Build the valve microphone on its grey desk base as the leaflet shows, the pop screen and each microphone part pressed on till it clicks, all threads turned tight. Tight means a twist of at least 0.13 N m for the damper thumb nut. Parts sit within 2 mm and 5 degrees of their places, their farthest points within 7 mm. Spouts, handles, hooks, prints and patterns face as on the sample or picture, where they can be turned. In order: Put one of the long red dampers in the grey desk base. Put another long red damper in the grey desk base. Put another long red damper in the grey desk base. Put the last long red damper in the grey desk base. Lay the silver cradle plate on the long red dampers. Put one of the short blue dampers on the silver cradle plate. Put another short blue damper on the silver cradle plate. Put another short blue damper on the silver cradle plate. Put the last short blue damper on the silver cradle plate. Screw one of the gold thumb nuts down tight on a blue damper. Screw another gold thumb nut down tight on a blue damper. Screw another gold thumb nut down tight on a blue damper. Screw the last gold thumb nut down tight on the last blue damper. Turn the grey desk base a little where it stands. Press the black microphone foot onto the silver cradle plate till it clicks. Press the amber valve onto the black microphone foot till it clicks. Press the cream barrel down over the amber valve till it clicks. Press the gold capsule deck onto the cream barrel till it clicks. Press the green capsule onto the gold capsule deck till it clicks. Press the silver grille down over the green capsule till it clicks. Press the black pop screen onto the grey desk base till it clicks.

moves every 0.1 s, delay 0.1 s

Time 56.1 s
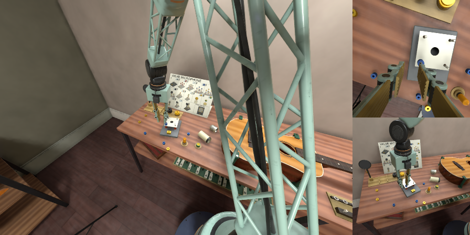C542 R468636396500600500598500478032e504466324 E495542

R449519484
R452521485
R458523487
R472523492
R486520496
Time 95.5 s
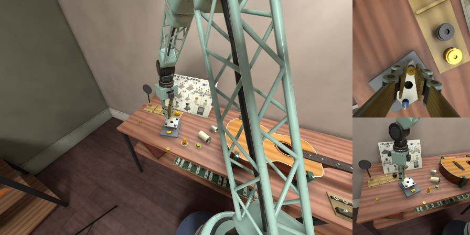C542 R483641415500600500587500549018e512472337 E495542

R500500500500542500500
R500500500500542500500
R500500500500542500500
R500500500500542500500
R500500500500542500500
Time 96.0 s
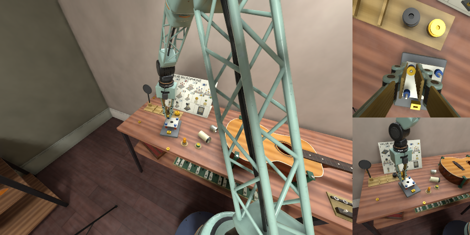C542 R483641415500600500597500475018e512472337 E495542

R500500500500542500500
R500500500500542500500
R500500500500542500500
R500500500500542500500
R500500500500542500500
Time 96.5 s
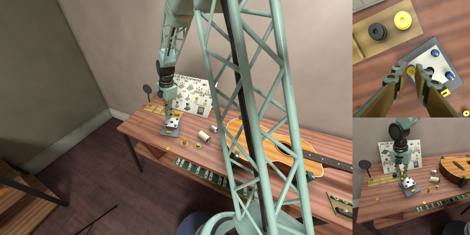C542 R483641415500600500552500415018e512473337 E495542

R500500500500542500500
R500500500500542500500
R500500500500542500500
R500500500500542500500
R500500500500542500500
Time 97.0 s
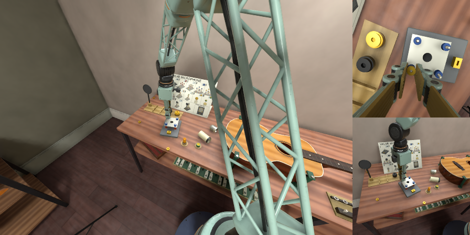C542 R483641415500600500478500402018e512473337 E495542

R500500500500542500500
R500500500500542500500
R500500500500537500500
R500500500500522500500
hold
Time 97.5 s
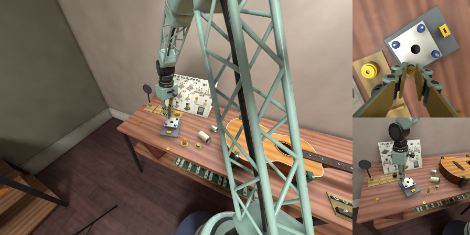C542 R483641415500600500418500443018e512473337 E495542

hold
R500500500500500500510
R500500500500500500508
R500500500500499500500
R500500500500496500500
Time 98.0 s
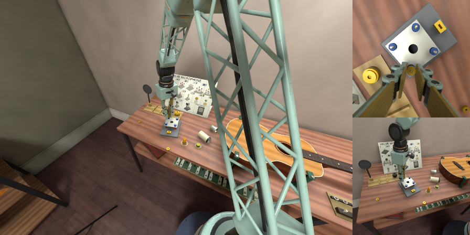C542 R483641415500600500414500449026e512473337 E495542

R500499500500482500500
R500500500500467500500
R500500500500459500500
R500500500500458500500
R500500500500458500500
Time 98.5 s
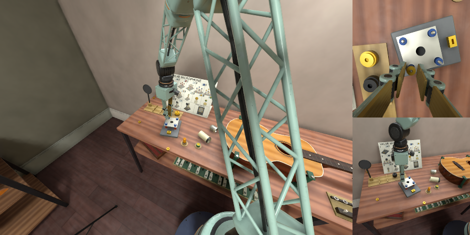C542 R483641415500600500448500415027e512473337 E495542

R500500500500458500500
R500500500500458500500
R500500500500458500500
R500500501500458500500
R500500501500458500500
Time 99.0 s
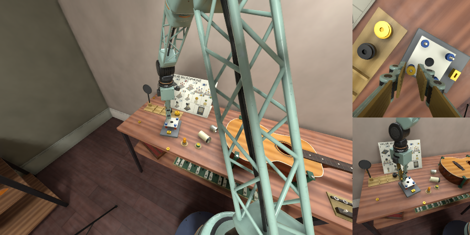C542 R483641415500600500522500402027e512472337 E495542

R500500500500458500500
R500500500500458500500
R500500500500458500500
R500500500500458500500
R500500500500458500500
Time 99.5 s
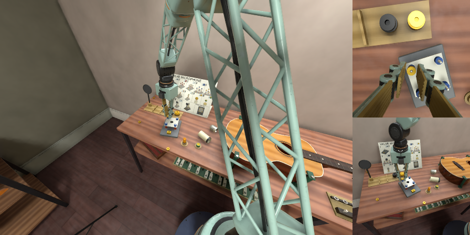C542 R483641415500600500584500445026e512472337 E495542

R500500500500458500500
R500500500500458500500
R500500500500458500500
R500500500500458499500
R500500500500458499500
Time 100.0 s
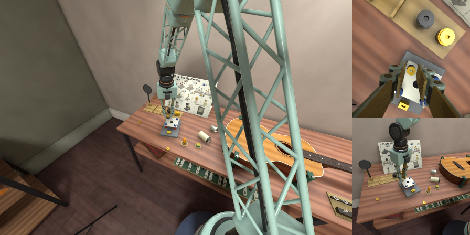C542 R483641415500600500598500519027e513472337 E495542

R499500500500458500500
R500500500500458500500
R500500500500458500500
R500500500500458500500
R500500500500458500500
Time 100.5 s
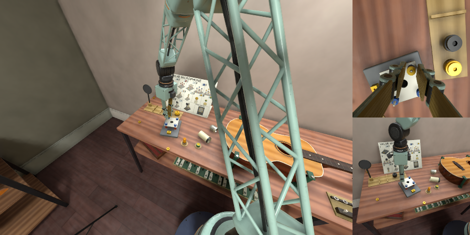C542 R483641415500600500557500582027e512473337 E495542

R500500500500458500500
R500500500500458500500
R500500500500458500500
R500500499500458500500
R500500499500458500500
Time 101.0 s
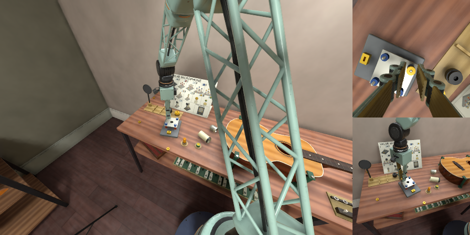C542 R483641415500600500484500599026e512473337 E495542

R500500500500458500500
R500500500500458500500
R500500500500457500500
R500500500500458500500
R500500500500458500500
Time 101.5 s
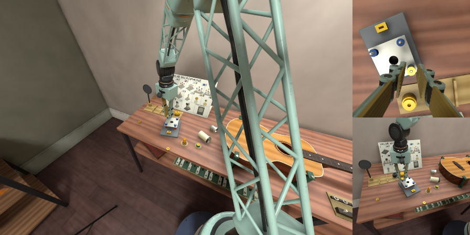C542 R483641415500600500415500553027e512472337 E495542

R500500500500458500500
R500500500500458500500
R500500500500458500500
R501500500500469500500
R501500500500485500500
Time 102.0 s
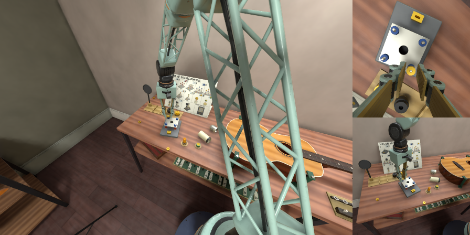C542 R483641415500600500401500485027e512472337 E495542

hold
hold
R500500500500501500473
hold
hold
hold
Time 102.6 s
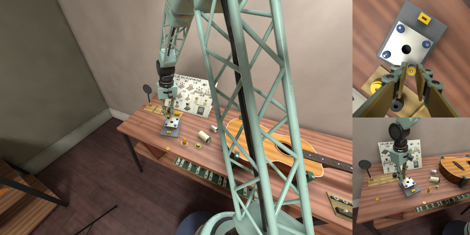C542 R483641415500600500402500482019e512472337 E495542

R500500500500504500500
R500500500500518500500
R500500500500533500500
R499500500500541500500
R499500500500542500500
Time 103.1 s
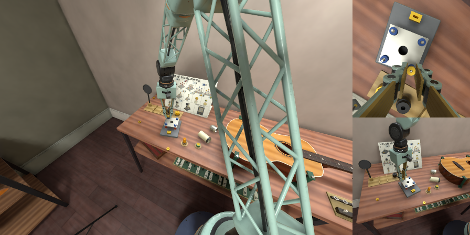C542 R483641415500600500400500507017e512472337 E495542

R499500500500542500500
R500500500500542500500
R500500500500542500500
R500500500500542500500
R499500500500542500500
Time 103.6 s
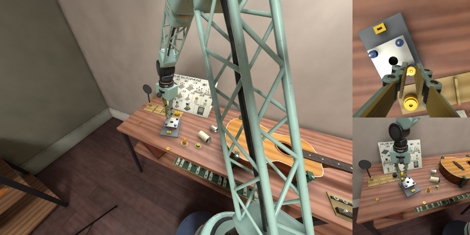C542 R483641415500600500433500574017e512473337 E495542

R499500500500542500500
R500500500500542500500
R500500500500542500500
R500500500500542500500
R500500500500542500500
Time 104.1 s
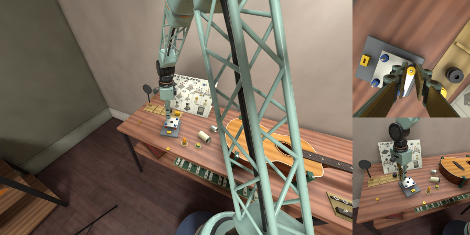C542 R483641415500600500503500600017e512473337 E495542

R500500500500542500500
R500500500500542500500
R500500500500543500500
R500500500500543500500
R500500500500542500500
